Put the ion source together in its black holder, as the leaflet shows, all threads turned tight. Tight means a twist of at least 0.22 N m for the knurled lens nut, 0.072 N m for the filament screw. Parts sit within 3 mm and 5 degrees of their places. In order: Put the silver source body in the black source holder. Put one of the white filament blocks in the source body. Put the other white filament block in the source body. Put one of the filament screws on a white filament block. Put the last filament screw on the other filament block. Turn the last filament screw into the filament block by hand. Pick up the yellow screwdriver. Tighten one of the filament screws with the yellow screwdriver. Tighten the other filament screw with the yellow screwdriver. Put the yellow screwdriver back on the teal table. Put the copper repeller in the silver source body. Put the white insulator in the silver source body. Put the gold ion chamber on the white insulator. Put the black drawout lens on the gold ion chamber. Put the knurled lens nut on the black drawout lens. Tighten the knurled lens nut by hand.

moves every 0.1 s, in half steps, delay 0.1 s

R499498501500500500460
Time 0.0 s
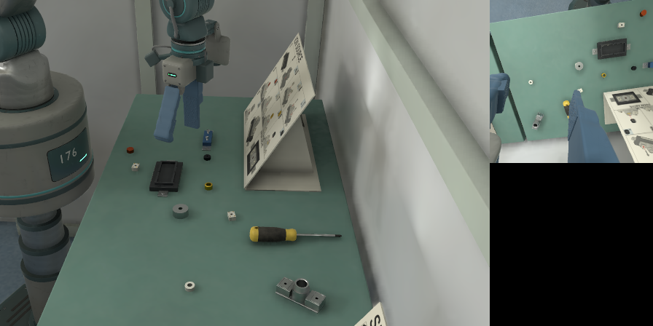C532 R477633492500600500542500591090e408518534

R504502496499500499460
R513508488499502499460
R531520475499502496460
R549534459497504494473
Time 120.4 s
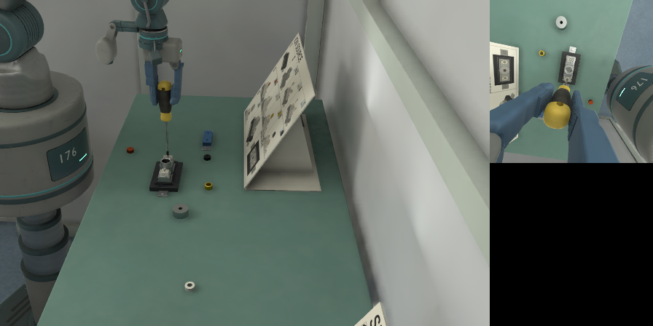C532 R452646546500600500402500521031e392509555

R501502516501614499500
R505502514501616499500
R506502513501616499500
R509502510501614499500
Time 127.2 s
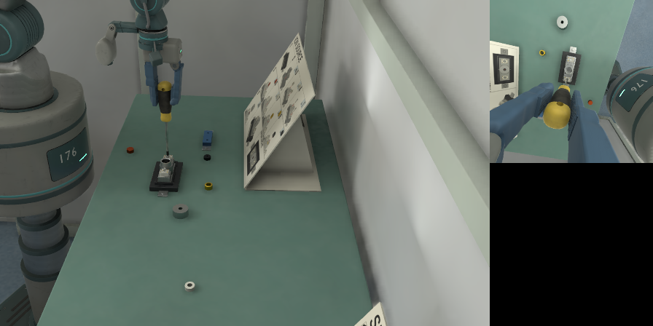C532 R452646546500600500402500519031e392509555

R499502517500608500500
R503502516503608500500
R505502514501608499500
R508502512503610497500
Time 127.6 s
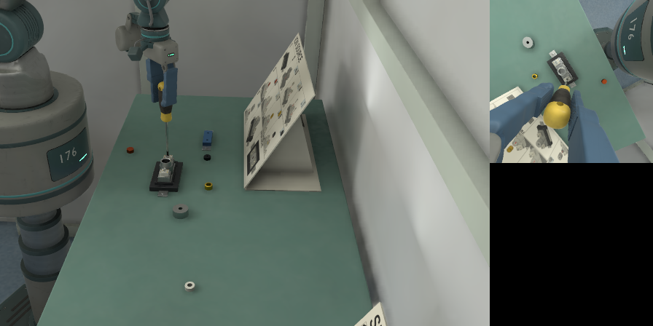C532 R453647549500600499449501586031e393509556

R509502510501610499500
R512500508501610499500
R511500506501604499500
R508500503503586497500
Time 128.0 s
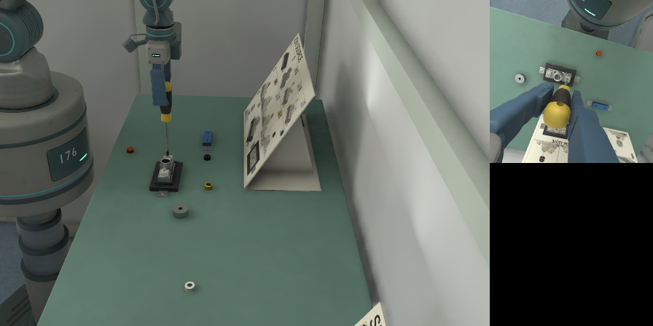C532 R455647551499600499513501599031e394510557

R504500502503562497500
R503500500501534499500
hold
hold
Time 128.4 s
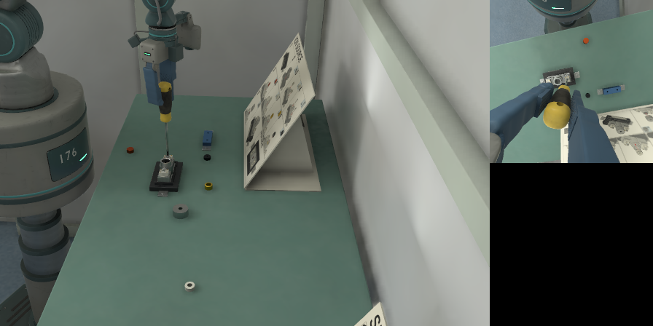C532 R457647551500600499548501588031e395510557

hold
R500500500501530499500
R504500499501560499500
R506500497501576499500
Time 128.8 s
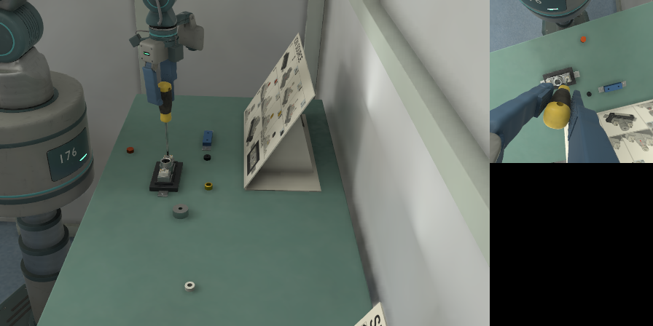C532 R457647551500600499564501577031e396510557

R507500496501572499500
R503500497501548499500
hold
hold
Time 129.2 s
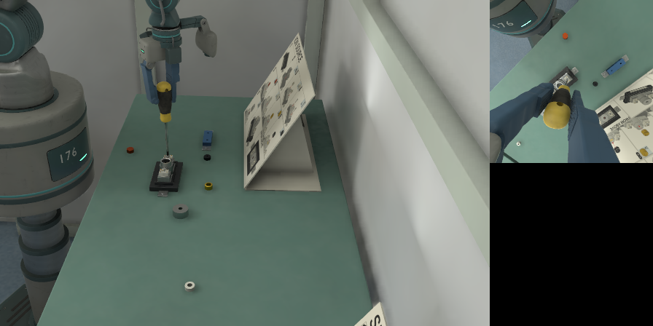C532 R458647550499600500585501553031e397511556

hold
R499496501501498499500
R499490501501492499500
R497480500
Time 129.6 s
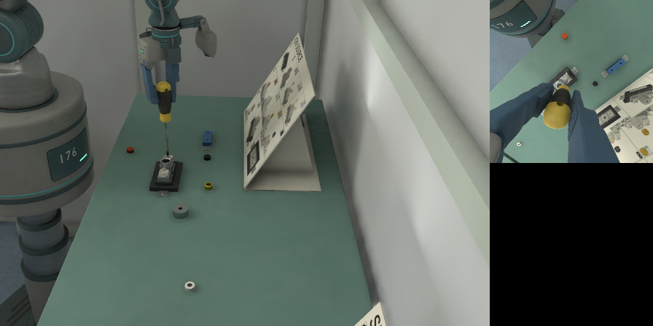C532 R458647550500600500584500554031e396511556

R496470498500492500500
R493474495500480500500
R492484494500458500500
R488494489500428500500
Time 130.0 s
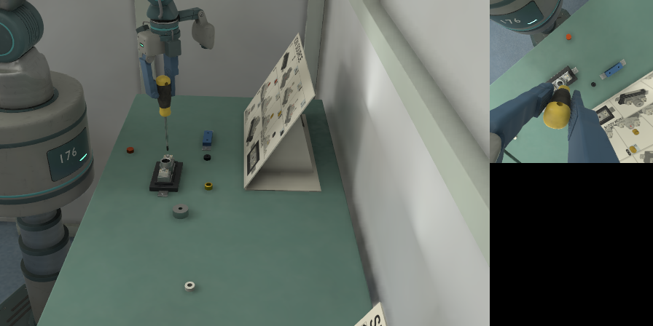C532 R458642550500600500578500563031e393509556

R485496486500404500500
R484496482500392500500
R481496479499390501500
R482498476499388501500
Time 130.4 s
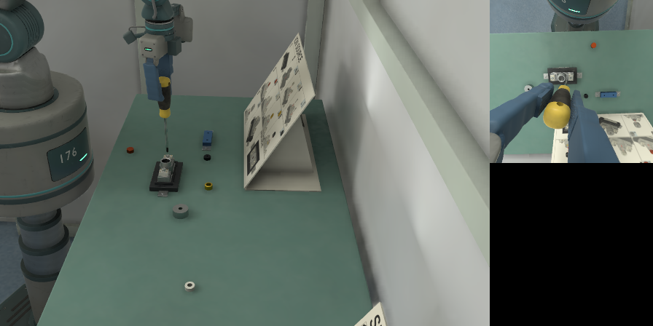C532 R456642547500600500522499598031e390509556

R485498474499388501500
R487498471500388500500
R489498470500388500500
R490498468500388500500
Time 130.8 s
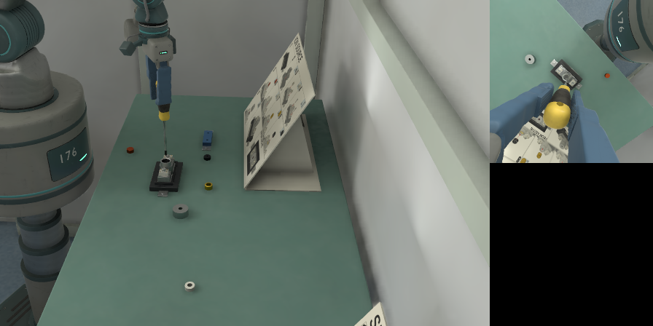C532 R453642541500600501438499579031e389509554

R495498467497388500500
R498498467497388500500
R500498467497388500500
R503496468500388500500
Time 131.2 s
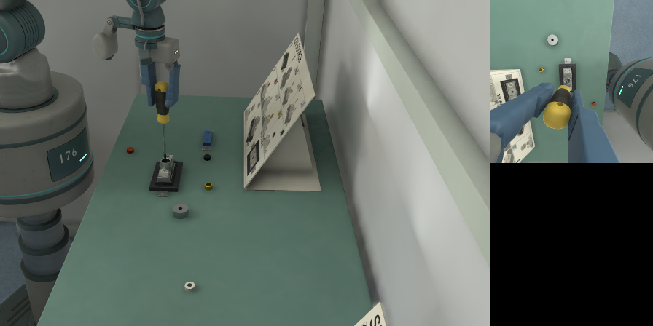C532 R452642534500600500401500512031e390509552

R505496469500388500500
R507498469499390499500
R509498474499392499500
R508498479499412499500
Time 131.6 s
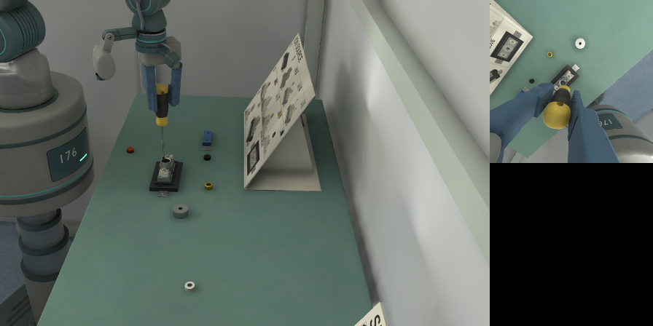C532 R454642529500600501416500446031e391509550

R505498488499438499500
R503502495499468499500
R499506499
R499506501500498500500
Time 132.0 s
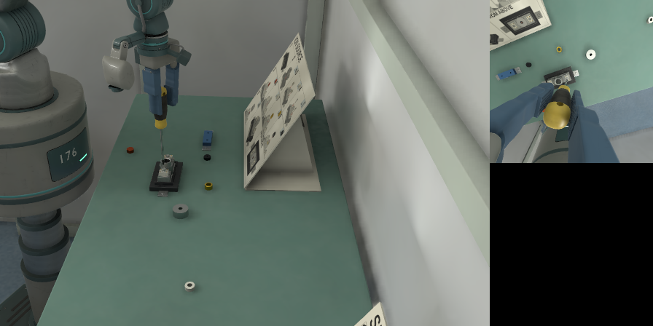C532 R455643526500600500442500418031e393510549

R499504501
R499502501
hold
hold
